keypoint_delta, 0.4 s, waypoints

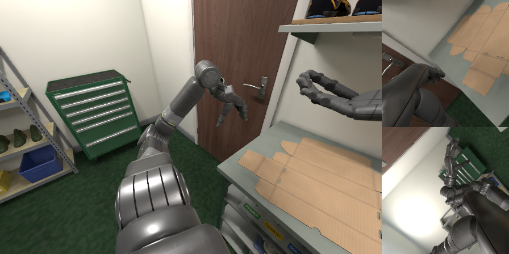R 246 51 252, -49 -67 56, -32 74 59, 96, tips 15 -12 123, 21 106 124, 4 106 125, -13 107 122, -28 104 102. L 148 321 485, 0 100 0, -94 0 -34, 96, tips 15 12 123, 21 -106 124, 4 -106 125, -13 -107 122, -28 -104 102. Base. Head 70 34. Camera 1377, -3 58 82, 100 6 0

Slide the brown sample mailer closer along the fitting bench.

R513501503544494515533487516t500500500r500500500 L500500500 B500500500
